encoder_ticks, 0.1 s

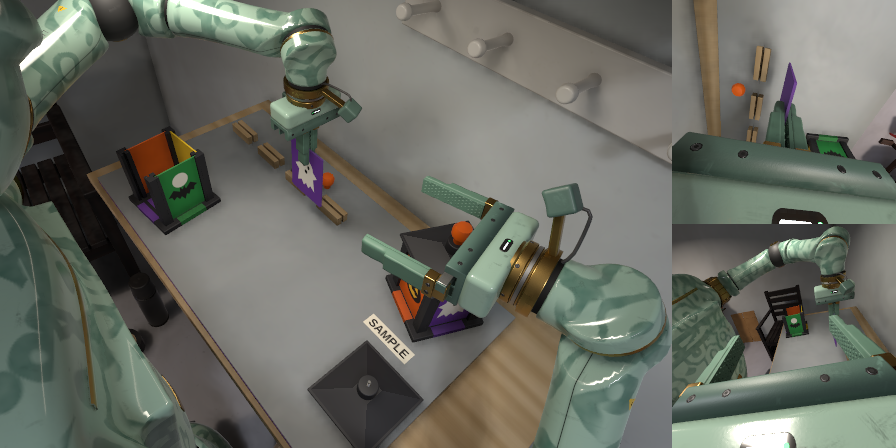R joints 53 36 -17 106 -81 93 -70, 435 -113 353, -19 98 -10, 98 19 -3, 110. L joints 112 35 -102 92 -111 103 -67, 531 179 188, 1 -1 -100, -100 -1 -1, 2. Torso joints 299. Base. Camera 162 -286 695, 46 47 -76, 76 -65 6
2647,2454,1850,3259,1122,3111,1247,110,3322,2451,889,3092,780,3215,1290,2,299,0,0,2048

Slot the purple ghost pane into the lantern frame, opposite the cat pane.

2647,2454,1850,3260,1122,3111,1248,110,3371,2548,890,3213,786,3253,1307,0,299,0,0,2048
